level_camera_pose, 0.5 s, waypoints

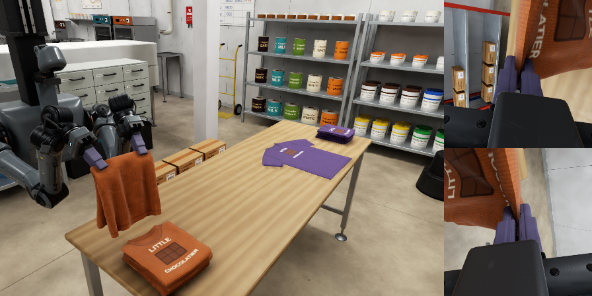R -350 419 798, 70 60 -38, 46 -79 -40, 7. L -256 419 905, 47 61 -64, -46 79 41, 8. Base. Camera 730, 1 40 92, 100 -2 0
R412605449570560462546421460007 L436605476547561436454579541008 B500500500

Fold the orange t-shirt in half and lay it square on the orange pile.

R412608451570560462546421460005 L435608478547561436454579541008
